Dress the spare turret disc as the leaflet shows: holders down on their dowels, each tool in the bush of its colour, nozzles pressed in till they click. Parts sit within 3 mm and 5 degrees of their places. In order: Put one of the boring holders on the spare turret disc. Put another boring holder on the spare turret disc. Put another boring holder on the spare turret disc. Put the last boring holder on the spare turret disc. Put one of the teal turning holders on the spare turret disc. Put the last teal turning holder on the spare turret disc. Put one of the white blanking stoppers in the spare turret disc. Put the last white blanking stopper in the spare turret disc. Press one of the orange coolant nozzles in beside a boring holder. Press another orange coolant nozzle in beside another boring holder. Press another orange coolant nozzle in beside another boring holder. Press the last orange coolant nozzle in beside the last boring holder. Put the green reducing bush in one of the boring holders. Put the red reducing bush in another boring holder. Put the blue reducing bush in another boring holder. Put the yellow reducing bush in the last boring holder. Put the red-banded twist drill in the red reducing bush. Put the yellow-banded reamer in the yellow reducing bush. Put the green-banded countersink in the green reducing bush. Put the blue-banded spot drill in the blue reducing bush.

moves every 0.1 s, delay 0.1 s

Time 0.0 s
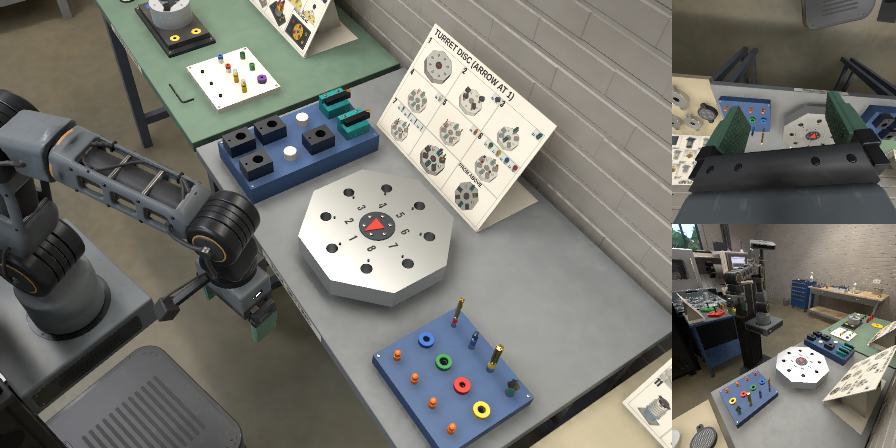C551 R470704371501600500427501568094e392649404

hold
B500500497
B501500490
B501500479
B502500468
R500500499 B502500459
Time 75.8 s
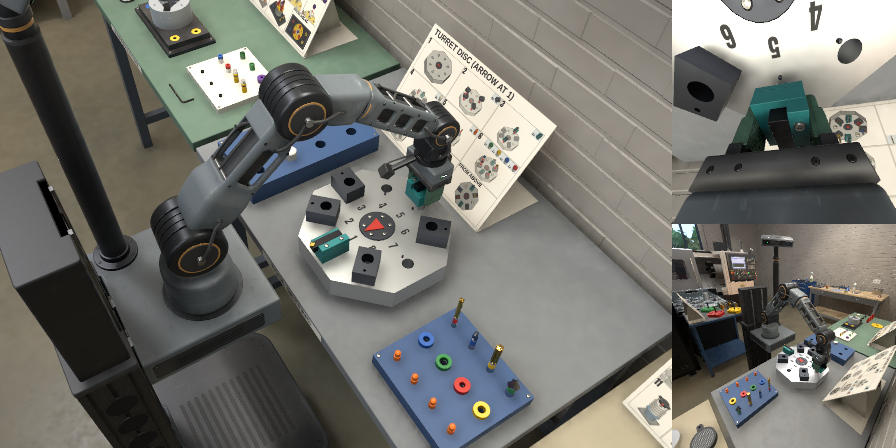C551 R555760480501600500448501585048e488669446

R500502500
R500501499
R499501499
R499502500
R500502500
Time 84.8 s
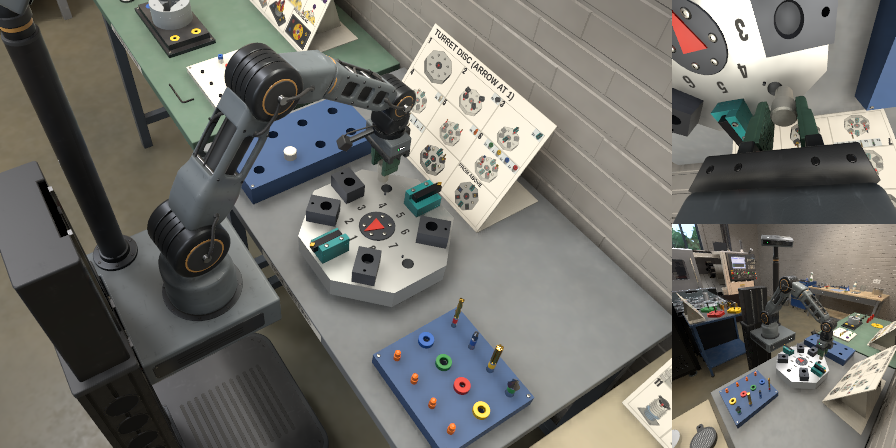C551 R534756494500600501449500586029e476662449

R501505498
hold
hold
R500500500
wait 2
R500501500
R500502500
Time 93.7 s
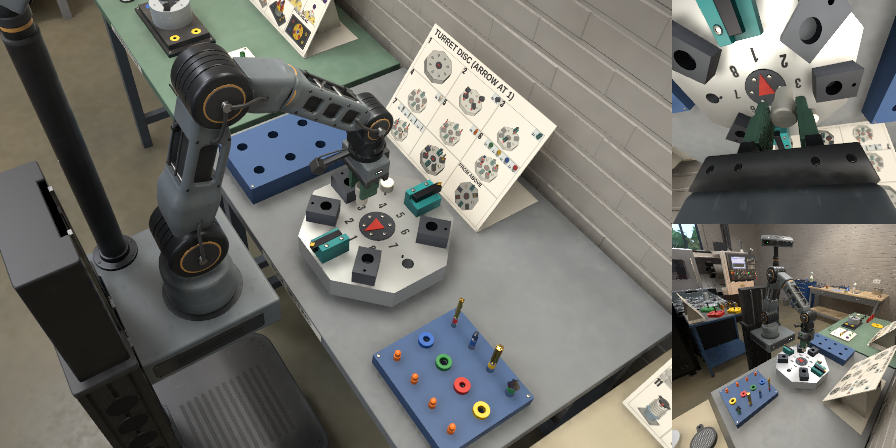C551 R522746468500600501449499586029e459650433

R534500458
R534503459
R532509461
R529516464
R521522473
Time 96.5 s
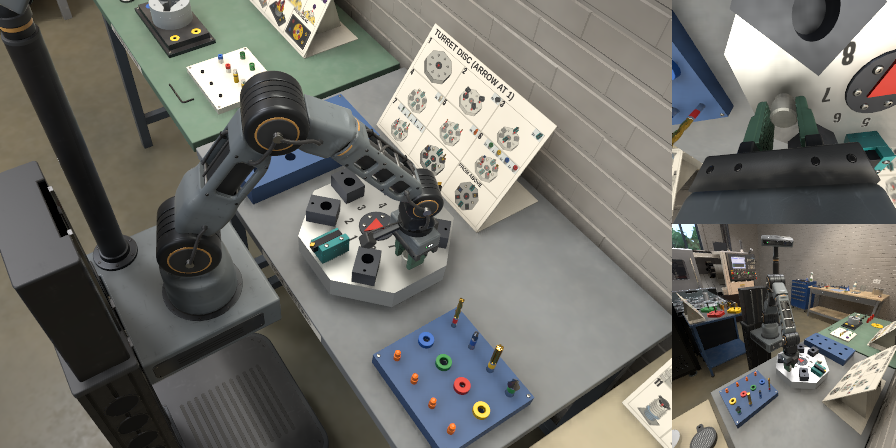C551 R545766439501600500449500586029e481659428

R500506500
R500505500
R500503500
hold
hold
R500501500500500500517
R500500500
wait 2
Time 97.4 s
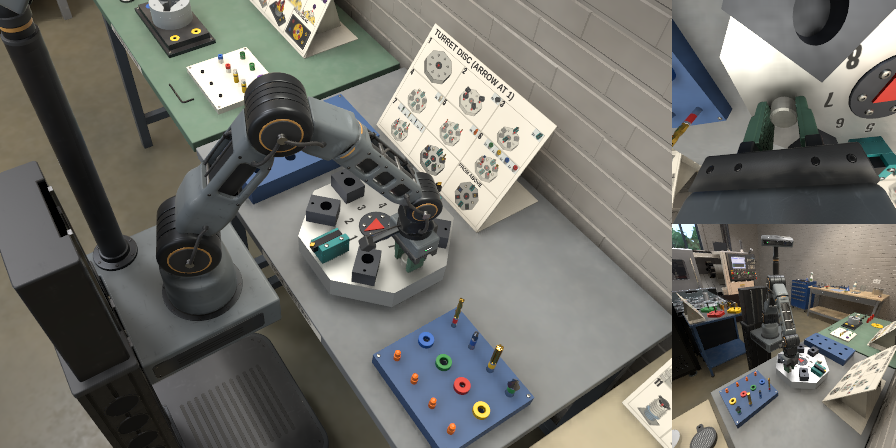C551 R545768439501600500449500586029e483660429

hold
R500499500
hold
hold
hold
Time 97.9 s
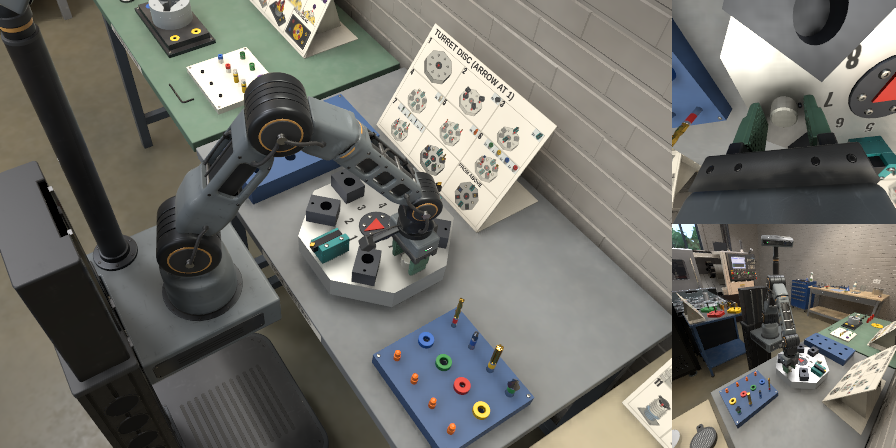C551 R545768439501600500449500586046e483660429

R500493500
R500485498500500500483
R501481485
R503484470
R504492457
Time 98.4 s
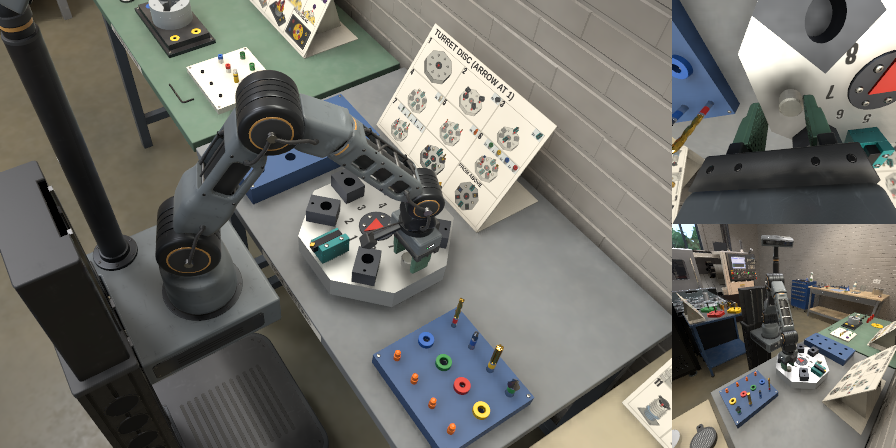C551 R545762435501600500449500586046e480658427

R505500450
R505504446
R505505445
R505506445
R505506446
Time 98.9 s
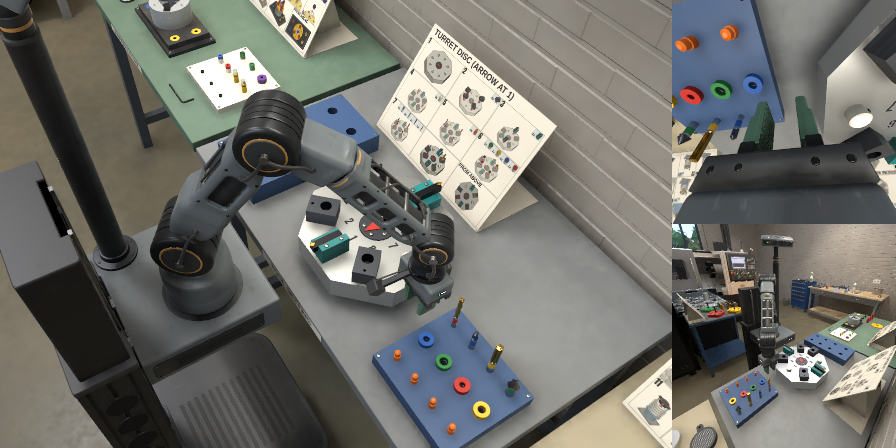C551 R547762408501600500449500586029e481659417

R506506446
R506506446
R505506446
R505506449
R504509457
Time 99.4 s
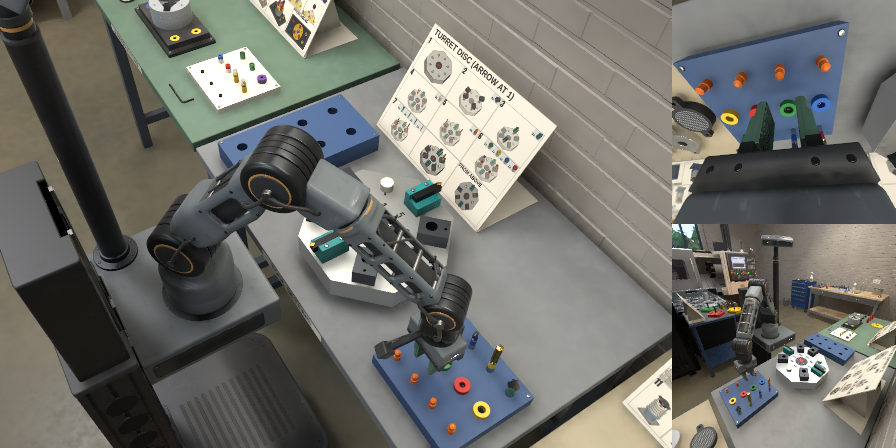C551 R550765379501600500449500586029e485664405

R503512467
R502512480
R501510490
R501506497
hold
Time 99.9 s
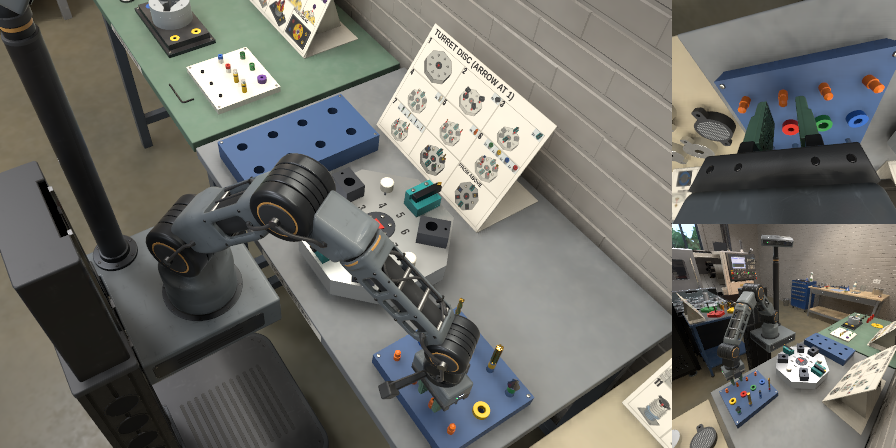C551 R551770366501600500449500586029e489670397

hold
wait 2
R500505500
R500510500
R500516500
R500518500500500500471
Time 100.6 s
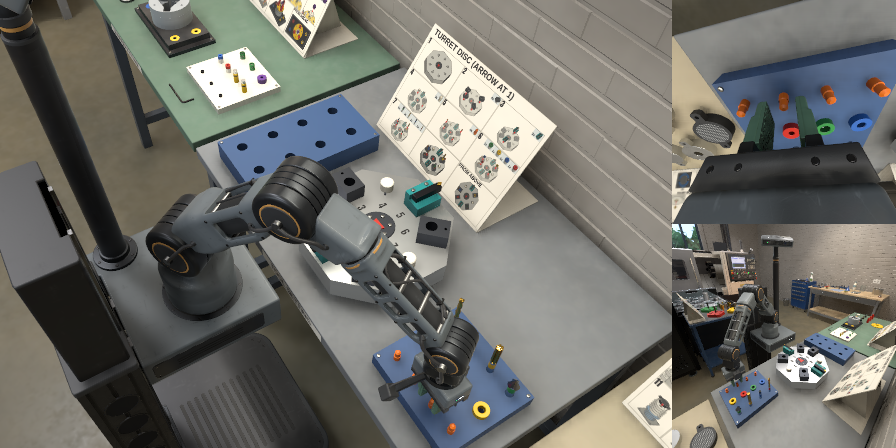C551 R551773366501600500449501586029e490672396

R500515500
R500509500
R500504500
hold
hold
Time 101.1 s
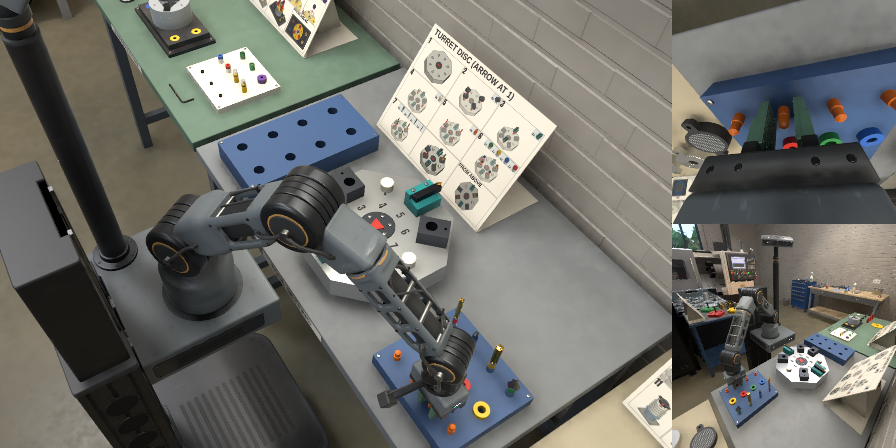C551 R551779366501600500449501586020e493675395

hold
hold
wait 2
R500493501
R499485502
R495477509
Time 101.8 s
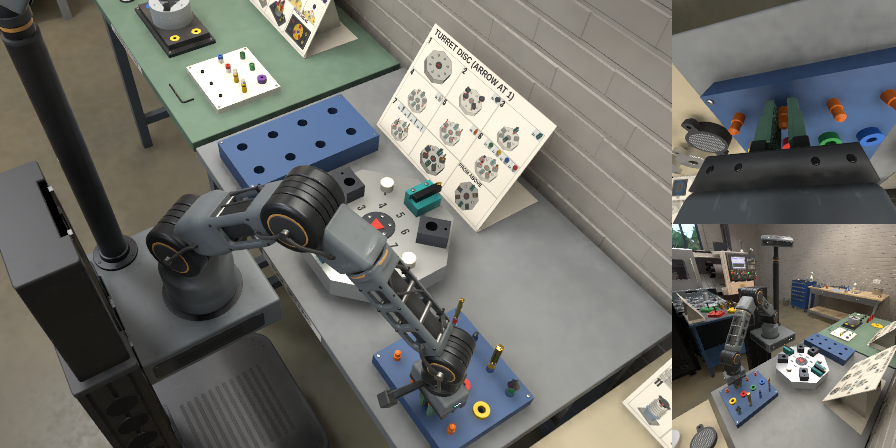C551 R552778366501600500449501586012e492674395

R491472519
R485474532
R480479541
R478484546
R477486547
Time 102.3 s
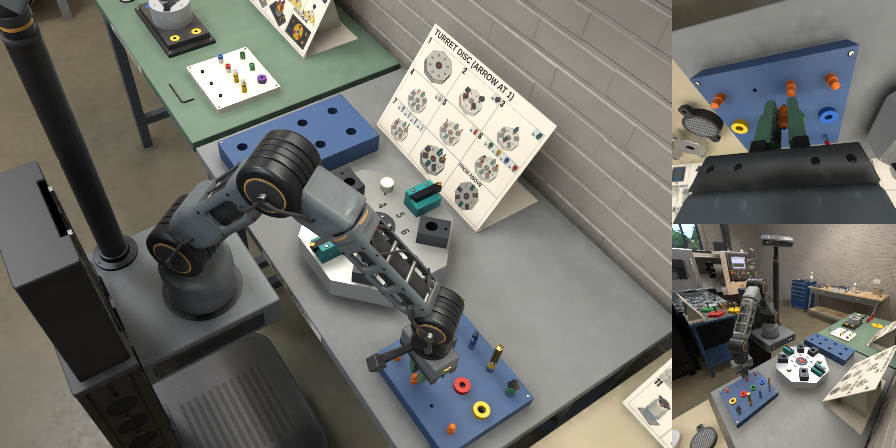C551 R545766378501600499449501586012e483663404

R477488548
R477488548
R476488548
R476488547
R477488547
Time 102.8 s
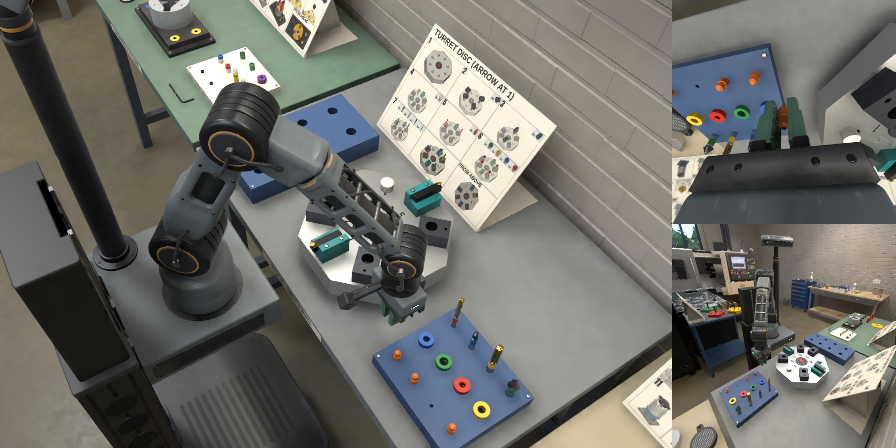C551 R533759404501600499449501586012e469653416

R479489545
R482494539
R485499531
R490504519
R495507510
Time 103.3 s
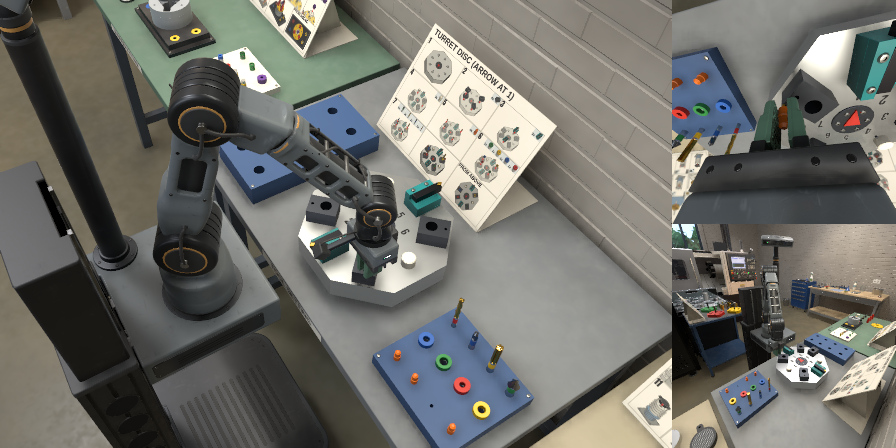C551 R523754426501600500449501586012e457649423

R499506504
hold
hold
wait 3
R500501500
R500503499
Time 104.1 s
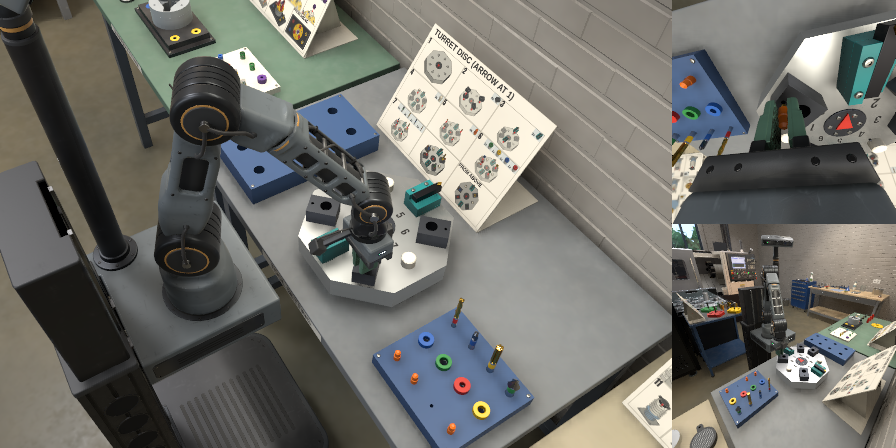C551 R521757429501600500449500586012e458649423

R500505499
R500506500
R500506500
R500506500
R500507500
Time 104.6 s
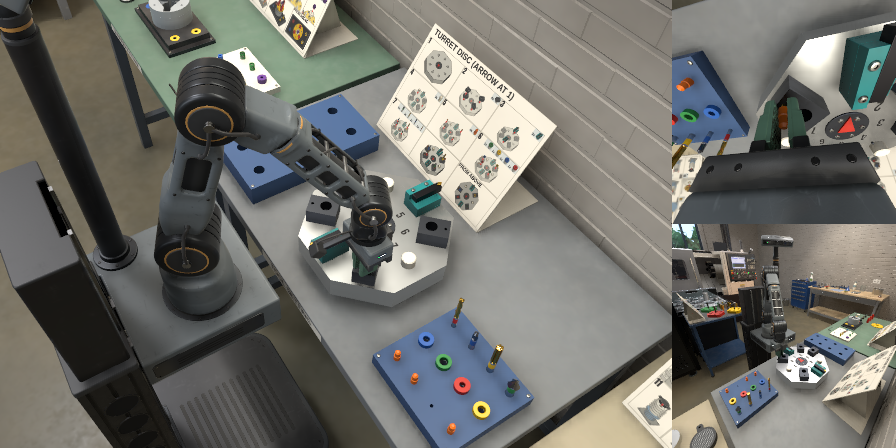C551 R521759428501600500449500586012e460650423

R500508500
R500508500
hold
hold
R500502500
R500500500
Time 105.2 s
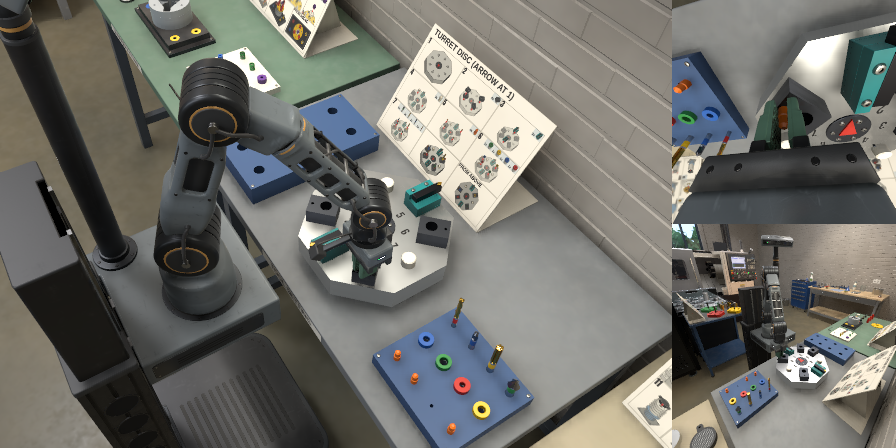C551 R521760428501600500449501586012e461650423

R500498500
hold
hold
R500499500500500500518
hold
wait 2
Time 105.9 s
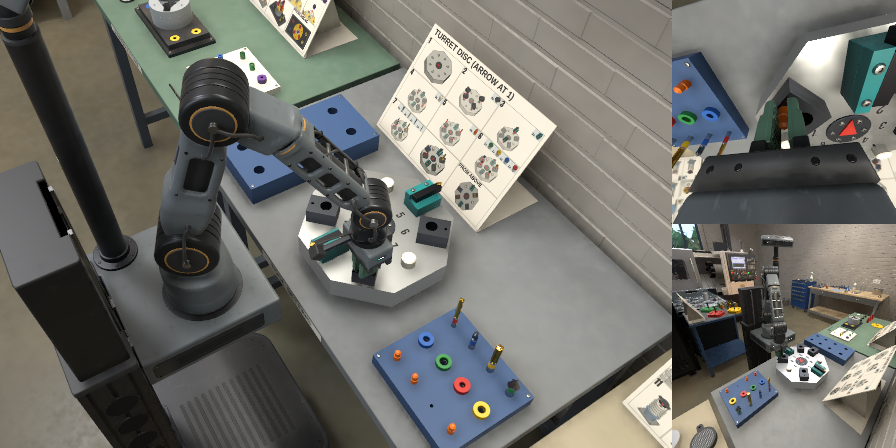C551 R521760428501600500449500586016e461650423

hold
R500501500
hold
hold
hold
R500492500
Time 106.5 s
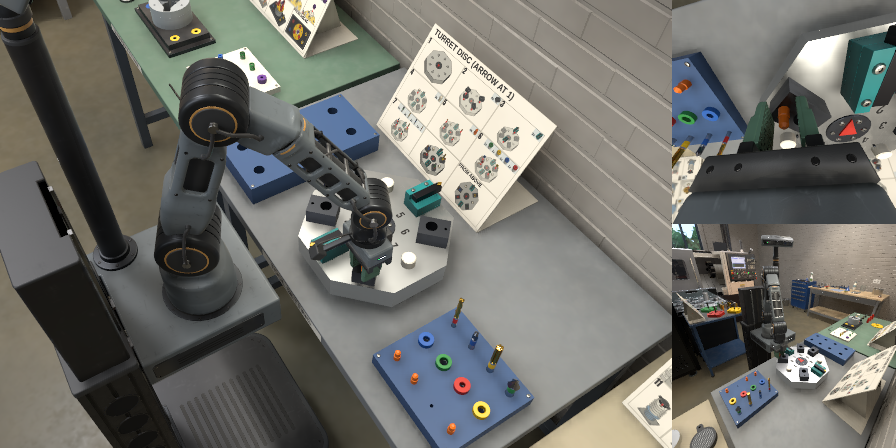C551 R521760428501600500449500586030e461650423

R500483499
R502475495
R505474488
R511489473
R516508459
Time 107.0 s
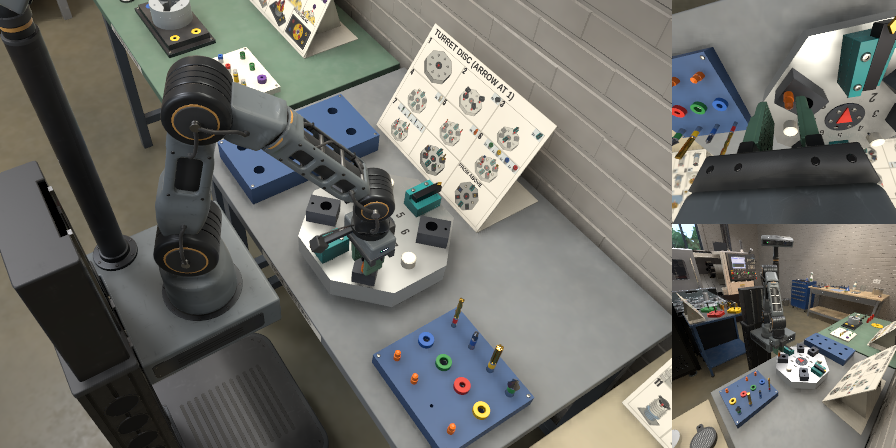C551 R522751426501600500449500586030e455649423

R519521454
R519526455
R518527456
R517526457
R515524464
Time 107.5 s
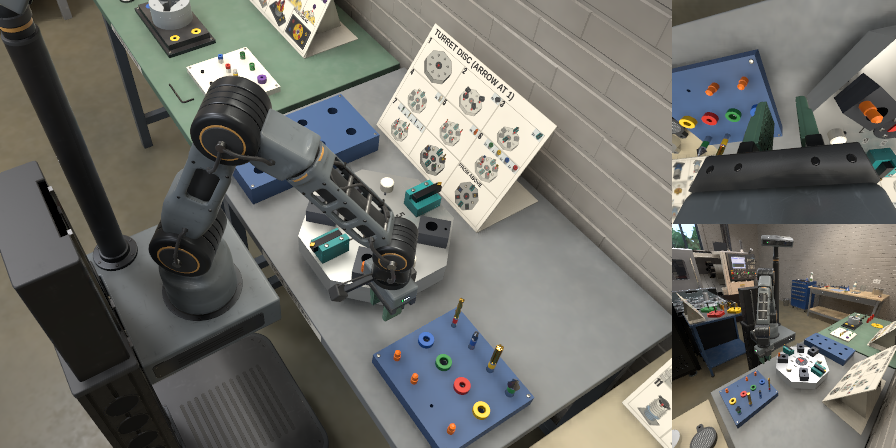C551 R532760403501600500449500586030e469653415

R511521472
R507517482499500499500
R504512491
R502506497
hold
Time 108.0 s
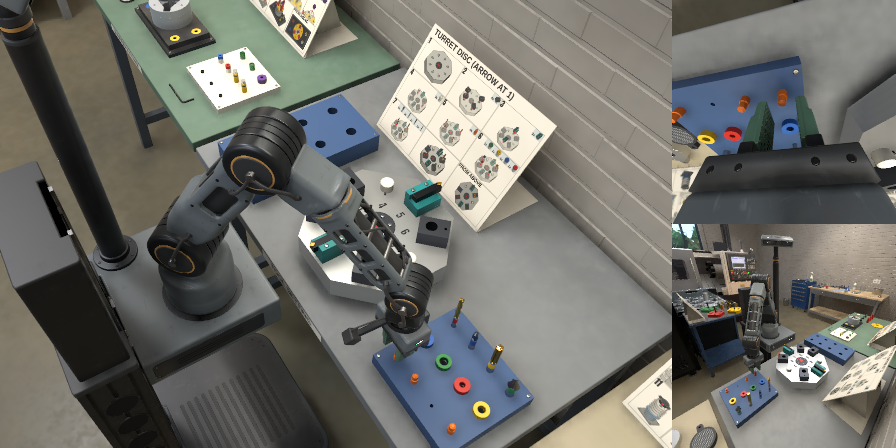C551 R537770390501600500449501586030e479659408

hold
hold
hold
R500505500
R499511500
R500516500
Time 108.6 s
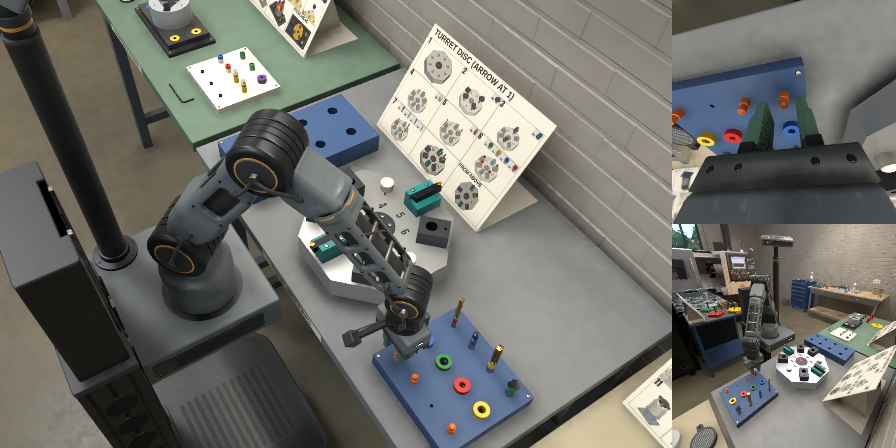C551 R537772390501600500449501586030e480660408

R500518500500500500470
R500515500
R500510500
hold
R500501500
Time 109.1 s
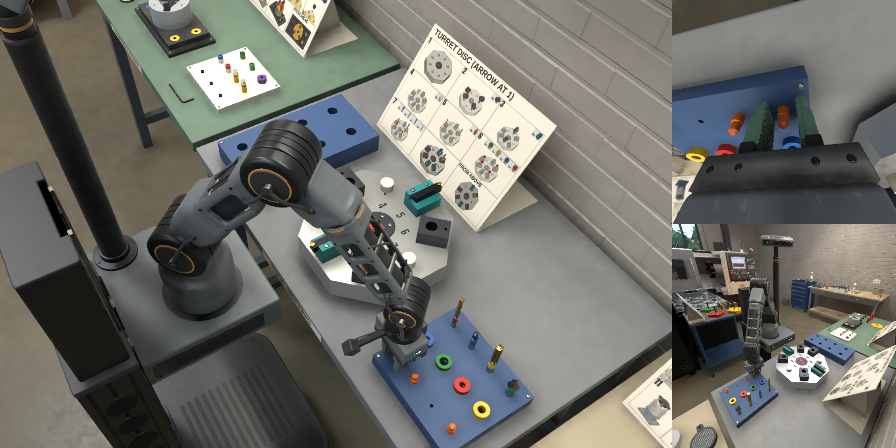C551 R537779390501600500449501586025e485663407

R500500500
hold
hold
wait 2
R500493500
R500483500
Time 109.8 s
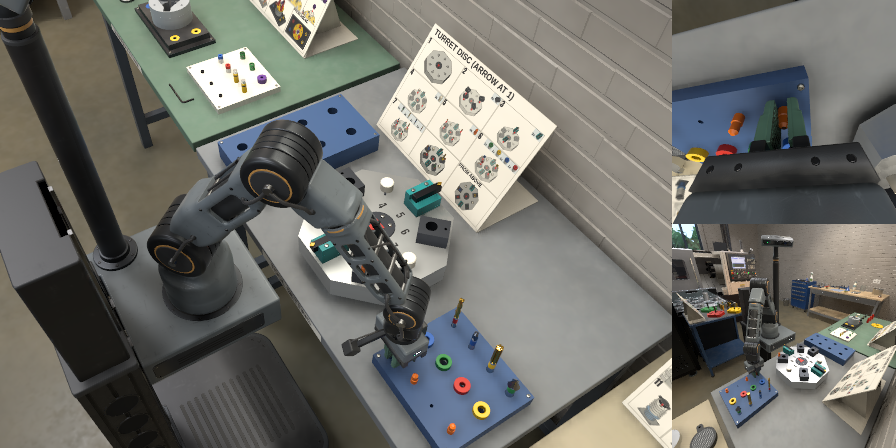C551 R537779390501600500449501586012e485664406

R500471500
R499462502
R494457511
R488457523
R482465535
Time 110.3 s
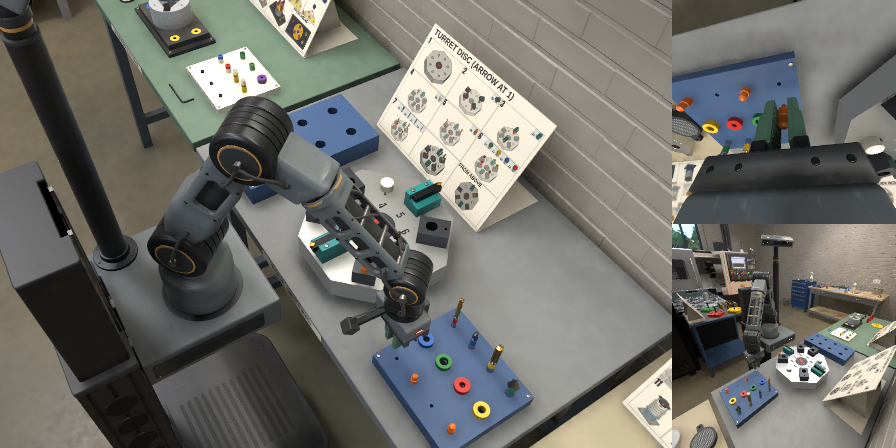C551 R535761393502600499449501586012e475656411

R478475542
R476484547
R475489549
R474492550
R474494550
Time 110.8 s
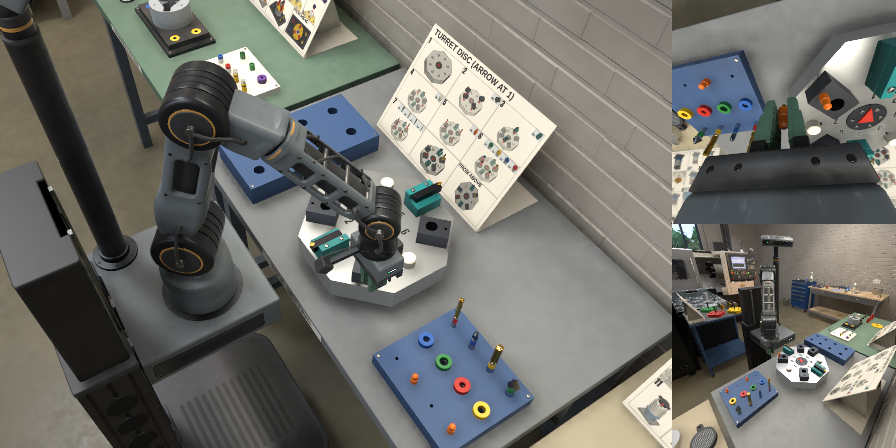C551 R523749417502600499449502586012e456649420

R474494549
R474494549
R473494550
R474495550
R474496550
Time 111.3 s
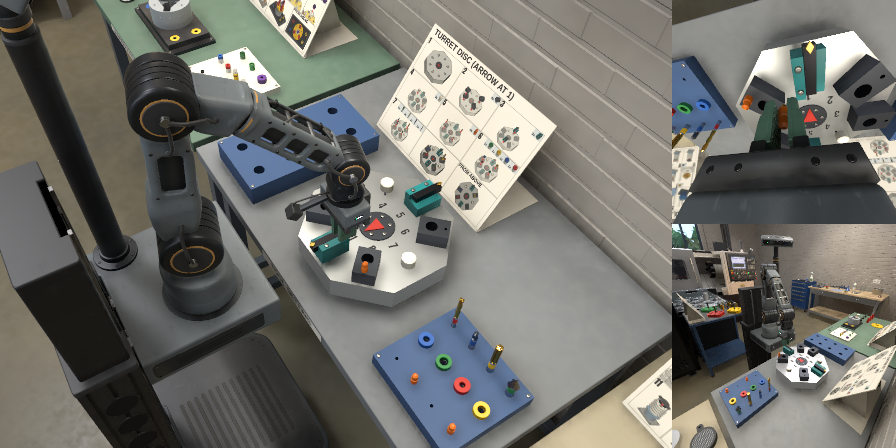C551 R509746443502600499449501586012e443647423

R474498550
R475504549
R477512545
R483521534
R488525522
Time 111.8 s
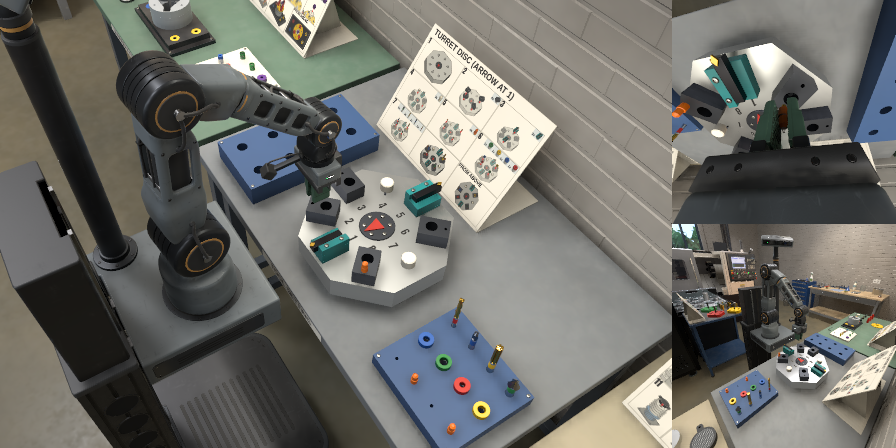C551 R496748468501600500449501586012e442647424

R494522511
R498516504
R499508501
hold
R500500500
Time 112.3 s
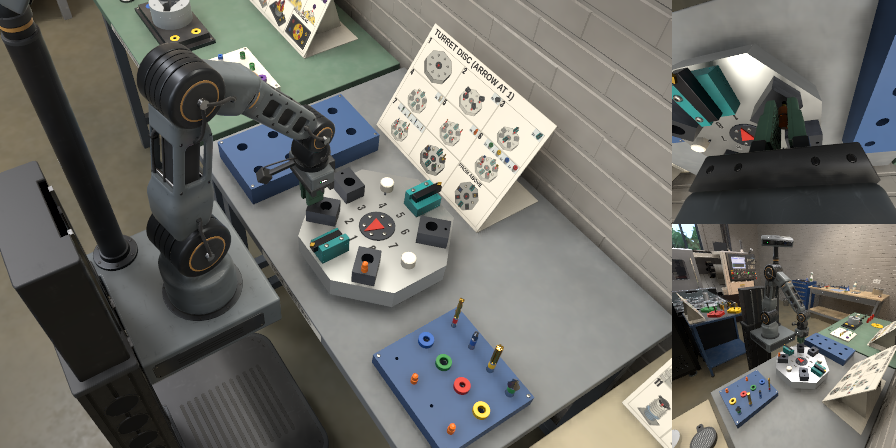C551 R494757473501600500449500586012e448648430

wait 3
R500501500
R501502501
R501503501
R500505500
R500506499
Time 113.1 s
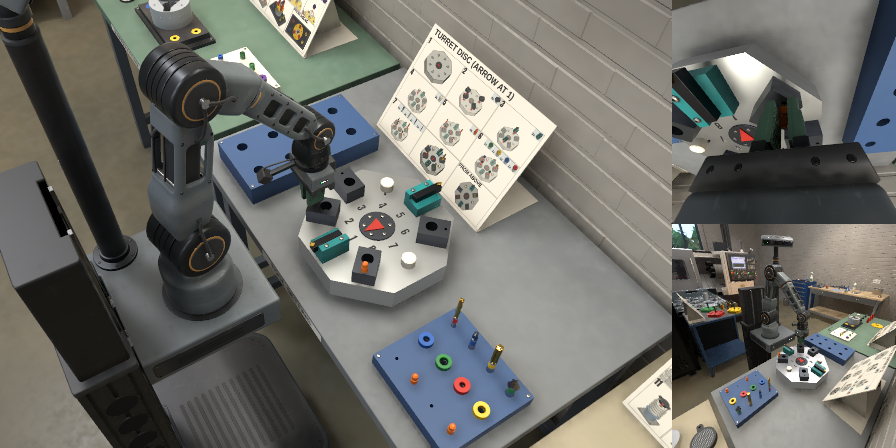C551 R494757473501600500449500586012e449648431

R500505500
R500506500
R500507500
R500508500
R500508500
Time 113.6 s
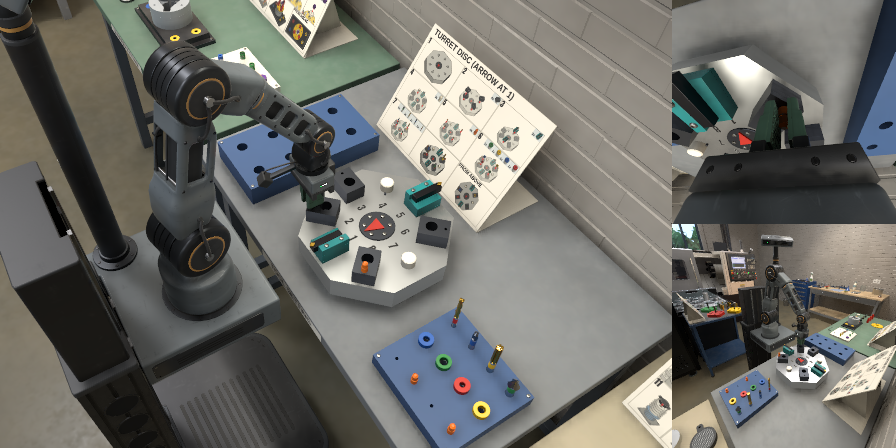C551 R494760473501600500449500586012e451649432

R500506500
hold
R500504500
R500501500
R500499500
hold
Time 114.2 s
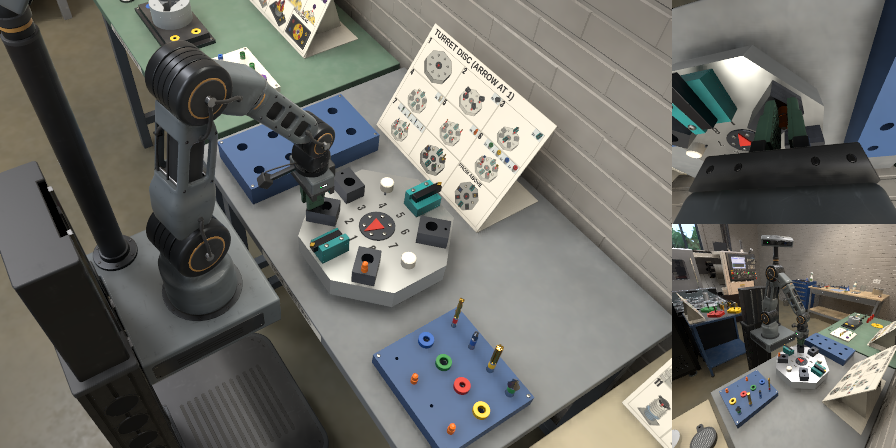C551 R494760473501600500449500586012e451649432

hold
R500499500500500500518
R500500500
hold
hold
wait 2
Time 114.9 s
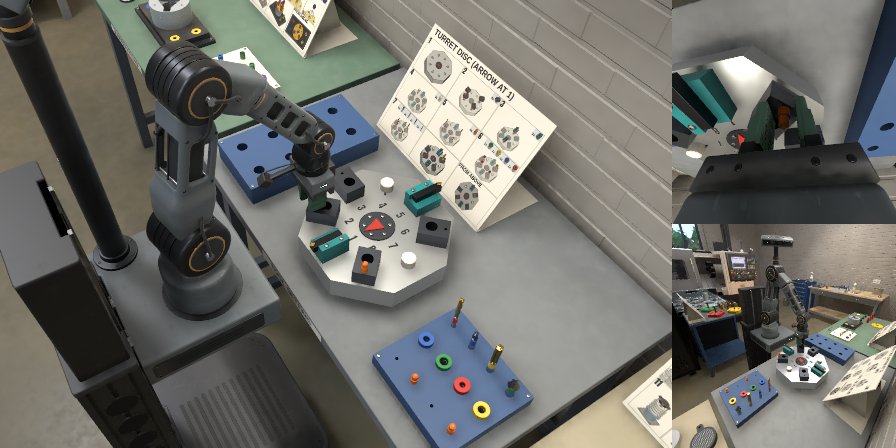C551 R494760473501600500449500586030e451649432

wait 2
R500492500
R500483500
R501473497
R504468493
R512471479
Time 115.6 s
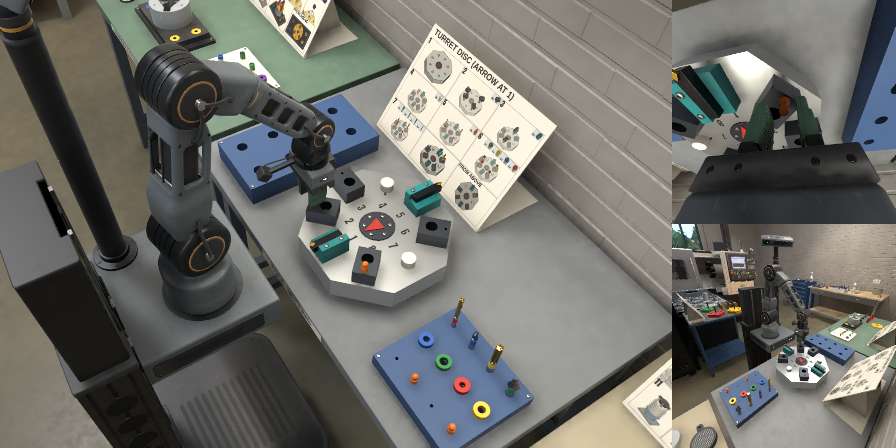C551 R494753472501600500449500586030e447648428

R519479464
R524491455
R525500453
R526506452
R526508452
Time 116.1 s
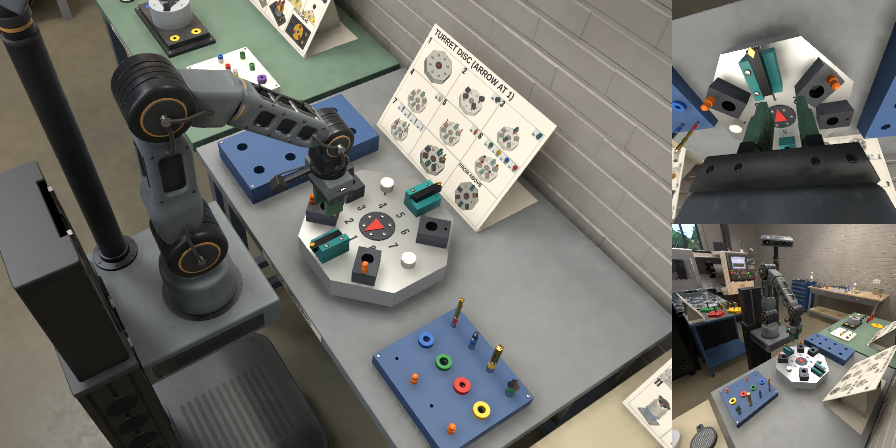C551 R504744454501600501449500586030e440647422

R526509452
R526509452
R526509451
R526509451
R526509451
